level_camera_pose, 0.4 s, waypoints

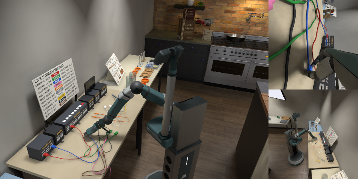R -348 1178 1386, -50 72 49, -70 -1 -71, 7, tips 15 30 124, 16 60 125, 7 44 67. Base. Camera 2043, 2 48 88, 100 -3 0
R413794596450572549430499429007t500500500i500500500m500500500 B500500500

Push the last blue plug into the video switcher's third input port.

R415782594450572548430499429000t503527490i505474489m500500497
